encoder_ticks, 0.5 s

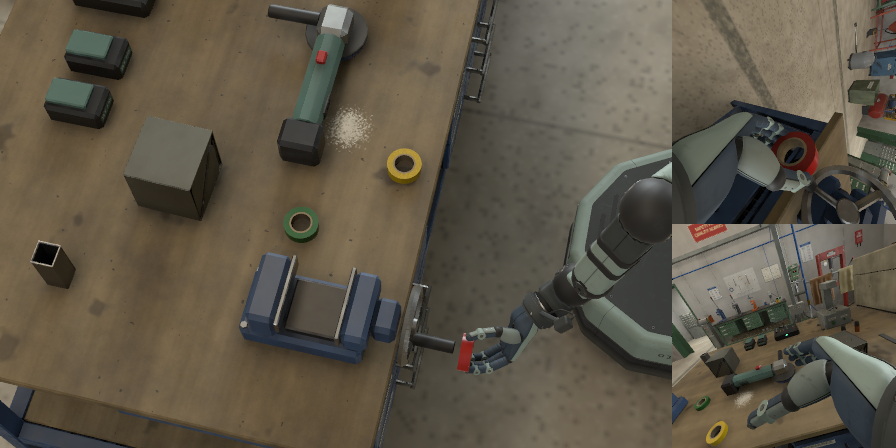R joints 145 42 62 135 42 33 52, 492 -46 273, 43 82 -38, 89 -46 1, 81, tips 13 -10 103, 18 89 104, 3 90 105, -11 90 102. L joints 139 46 -32 118 -13 59 130, 426 580 22, 89 44 13, 9 -45 89, 55, tips 13 -6 105, 18 -74 105, 3 -73 105, -10 -68 102. Torso joints 656. Camera 409 1191 1791, 15 -40 -90, -97 -24 -5
3699,2524,2750,3582,2527,2421,2643,81,13,-10,103,18,89,104,3,90,105,-11,90,102,3625,2576,1685,3386,1903,2723,3523,55,13,-6,105,18,-74,105,3,-73,105,-10,-68,102,656

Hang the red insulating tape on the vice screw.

3700,2524,2750,3582,2528,2420,2643,81,13,-10,103,18,89,104,3,90,105,-11,90,102,3599,2607,1823,3311,2053,2684,3571,40,14,-24,103,18,-63,105,3,-66,105,-10,-68,102,656
